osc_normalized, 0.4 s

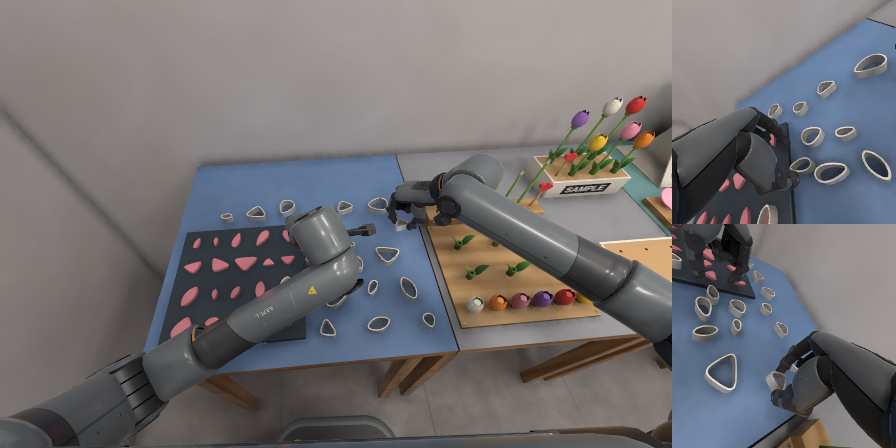R 567 -178 56, 0 0 -100, 70 71 0, 10, tips 16 27 123, 25 64 125, 6 44 66, -13 42 59. L 492 40 61, -1 2 -100, -93 -38 0, 22, tips 17 -19 124, 26 -73 125, 6 -44 74, -13 -40 66. Base. Head -2 52. Camera 125 -4 617, 61 -2 -79, -3 -100 0

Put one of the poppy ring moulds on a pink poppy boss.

[-0.128, 0.502, 0.074, 0.003, -0.001, -0.080, 1.00, 0.000, 0.000, 0.000, 0.000, 0.000, 0.000, 0.000, 0.000, 0.000, 0.000, 0.000, 0.000, 0.062, 0.473, 0.202, -0.023, 0.002, -0.233, 0.53, 0.000, 0.000, 0.000, 0.000, 0.000, 0.000, 0.000, 0.000, 0.000, 0.000, 0.000, 0.000, 0.000, 0.000, 0.000, 0.000, 0.000]
